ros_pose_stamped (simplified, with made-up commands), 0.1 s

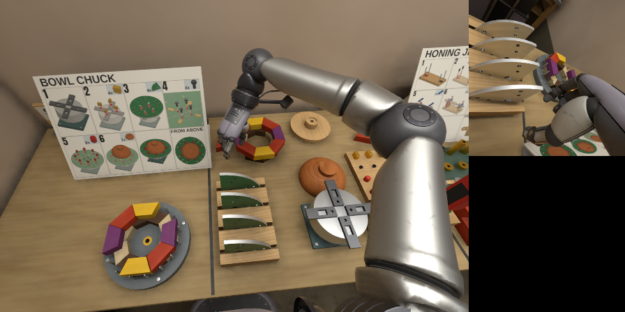R 463 -43 1004, -2 2 -100, -74 67 3, 29, tips 13 10 104, 12 68 105, 5 36 62, -8 34 55. Base. Head -6 54. Camera 124 -9 1450, 58 -6 -81, -10 -100 0
pose: {position: {x: 0.4627, y: -0.0427, z: 1.0044}, orientation: {x: 0.403, y: -0.915, z: -0.012, w: 0.007}}
gripper: {position: 0.0290}
thumb: {thumb_x: 0.0126, thumb_y: 0.0105, thumb_z: 0.1045}
index: {index_x: 0.0123, index_y: 0.0677, index_z: 0.1050}
middle: {middle_x: 0.0050, middle_y: 0.0365, middle_z: 0.0622}
ring: {ring_x: -0.0082, ring_y: 0.0337, ring_z: 0.0552}
base: {forward: 0.0000, left: 0.0000, turn_left: 0.000}
head: {pan: -0.100, tilt: 0.949}

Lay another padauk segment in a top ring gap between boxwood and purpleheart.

pose: {position: {x: 0.5002, y: -0.0424, z: 0.9886}, orientation: {x: 0.212, y: -0.977, z: -0.008, w: 0.003}}
gripper: {position: 0.0295}
index: {index_x: 0.0123, index_y: 0.0679, index_z: 0.1050}
middle: {middle_x: 0.0047, middle_y: 0.0366, middle_z: 0.0614}
ring: {ring_x: -0.0082, ring_y: 0.0337, ring_z: 0.0553}
base: {forward: 0.0000, left: -0.0001, turn_left: 0.000}
head: {pan: -0.098, tilt: 0.949}
